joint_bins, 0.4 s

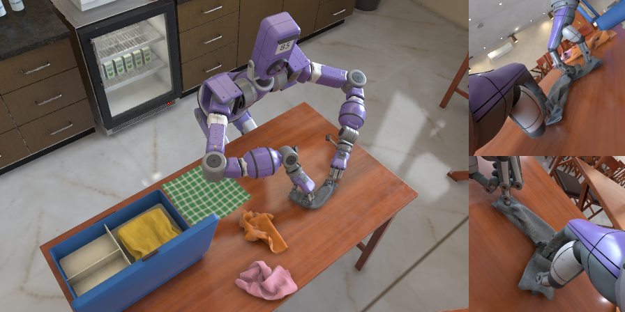R joints 115 47 -84 117 58 -71 52, 529 -94 26, -8 -4 -100, 93 37 -9, 30, tips 15 24 124, 21 69 125, 4 69 125, -13 70 121. L joints 105 57 -89 109 94 -9 -22, 554 56 22, 28 -45 -85, -45 72 -53, 0, tips 21 -44 80, 17 -48 125, 6 -43 74, -10 -40 66. Torso joints 260. Base. Camera 1143 -976 1486, -50 41 -77, 61 80 3

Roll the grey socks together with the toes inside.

126 128 127 127 125 130 128 80 128 128 128 128 129 128 128 128 128 128 128 128 123 127 130 126 131 129 121 0 128 128 128 128 128 128 128 128 128 128 128 128 128 128 128 128
